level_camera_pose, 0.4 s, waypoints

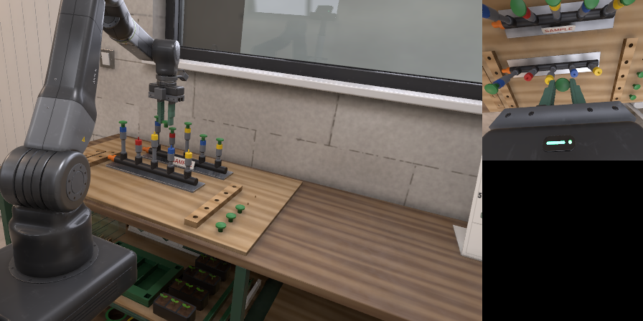R -228 289 1128, 0 100 -1, 91 -1 -42, 27. Base. Camera 508, 3 34 94, 100 -10 0
R443572532500600499591499458027 B500500500

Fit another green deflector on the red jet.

R421576539500600500591500459023
